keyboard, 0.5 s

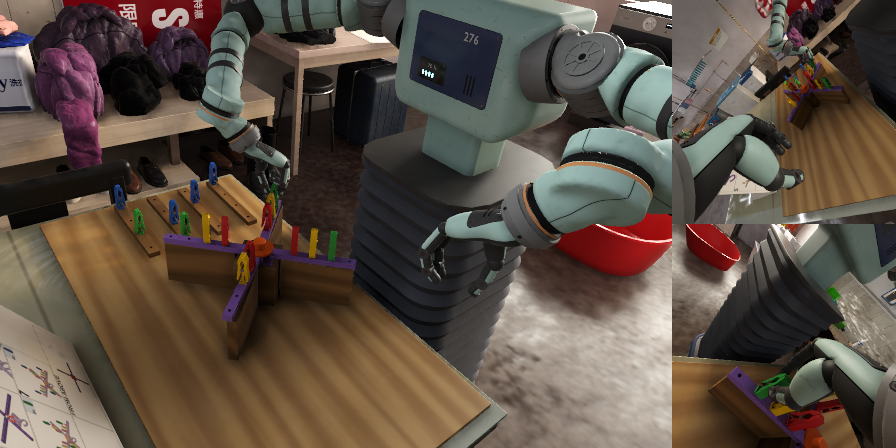R -79 537 911, 5 100 -2, 100 -5 -8, 4, tips 12 28 104, 14 51 105, 6 38 54. L 175 362 447, 0 100 1, 85 1 -53, 31, tips 12 -18 104, 18 -61 105, 4 -62 105. Base. Camera 703, 5 55 83, 100 -9 0

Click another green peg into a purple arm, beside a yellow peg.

R> d1 f3 x4
